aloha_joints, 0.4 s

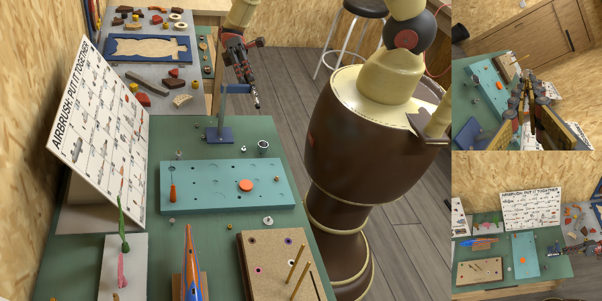R joints 33 31 42 89 55 100 -52, 444 -2 168, -6 100 0, 40 3 92, 4. Torso joints 255. Base. Camera 634 854 713, -13 -72 -68, -99 9 10
[0.576, 0.541, 0.740, 1.546, 0.956, 1.750, -0.908, 0.03, 0.255, 0.000, 0.000, 0.000]

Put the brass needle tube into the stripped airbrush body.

[0.573, 0.544, 0.740, 1.544, 0.958, 1.751, -0.907, 0.14, 0.255, 0.000, 0.000, 0.000]
